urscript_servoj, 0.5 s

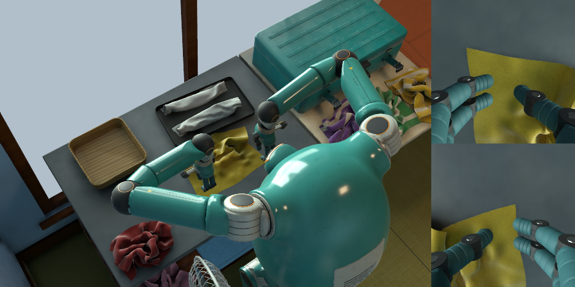R joints 82 43 -82 121 76 -81 -84, 322 -65 838, -3 1 -100, -100 1 3, 22, tips 0 -20 145, 12 19 147, -12 19 147. L joints 70 62 -75 127 -107 80 80, 333 174 829, -2 0 -100, 100 -1 -2, 22, tips 0 21 146, 12 -19 147, -12 -19 147. Torso joints 475. Base. Camera -393 620 2466, 43 -29 -85, -53 -85 2
servoj([1.4265, 0.7573, -1.4331, 2.1137, 1.3200, -1.4082, -1.4602]) # right
rq_move(211) # right
set_thumb([0.000, -0.020, 0.145]) # right
set_index([0.012, 0.019, 0.147]) # right
set_middle([-0.012, 0.019, 0.147]) # right
servoj([1.2237, 1.0764, -1.3129, 2.2148, -1.8742, 1.4013, 1.4039]) # left
rq_move(210) # left
set_thumb([0.000, 0.021, 0.146]) # left
set_index([0.012, -0.019, 0.147]) # left
set_middle([-0.012, -0.019, 0.147]) # left
set_torso([0.475])
set_base([0.000, 0.000, 0.0000])

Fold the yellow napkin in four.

servoj([1.4098, 0.7454, -1.4483, 2.1123, 1.2921, -1.4005, -1.4490]) # right
set_index([0.012, 0.019, 0.146]) # right
set_middle([-0.012, 0.020, 0.146]) # right
servoj([1.1897, 1.1063, -1.3229, 2.2778, -1.9102, 1.3947, 1.4354]) # left
rq_move(209) # left
set_thumb([0.000, 0.020, 0.146]) # left
set_index([0.012, -0.019, 0.146]) # left
set_middle([-0.012, -0.019, 0.146]) # left
